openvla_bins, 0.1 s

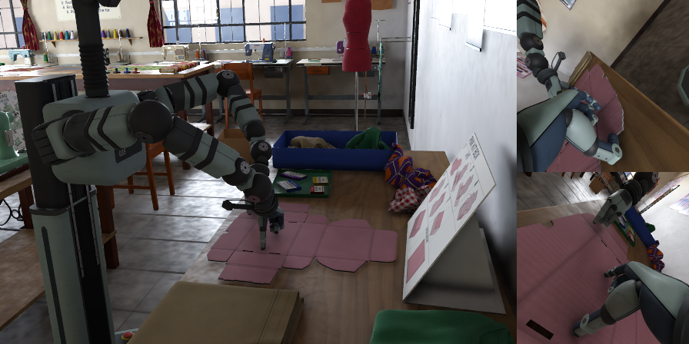R 31 174 1354, 6 95 30, 35 -30 89, 63, tips 13 -13 102, 13 89 104, 5 37 63, -8 34 56. L -20 124 1542, 1 99 14, 19 -14 97, 31, tips 13 -9 91, 13 -69 92, 5 -36 63, -9 -34 56. Base. Camera 577, -4 -95 -29

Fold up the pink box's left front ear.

128 128 128 128 128 128 153 128 128 128 128 128 128 128 128 128 128 128 128 127 123 125 118 128 129 94 128 128 128 128 128 128 128 128 128 128 128 128 128 128 128
